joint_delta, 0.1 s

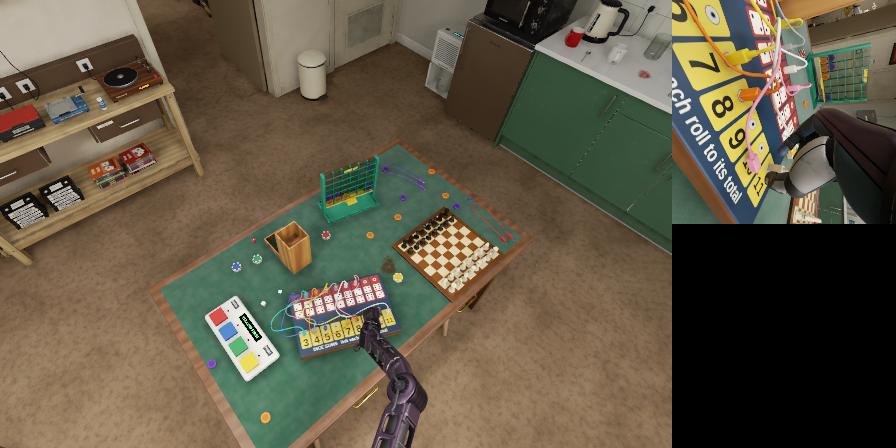R joints 81 68 -120 63 39 -35 46, 478 -622 89, -17 -54 -82, 95 -30 0, 12, tips 13 22 104, 13 57 106, 5 37 62, -8 34 55, -18 32 50. Torso joints 663. Base. Camera 146 -152 1472, 46 -37 -81, -63 -78 0

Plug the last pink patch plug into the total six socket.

R455478505446526560508501i500500500m500500500r500500500l500500500
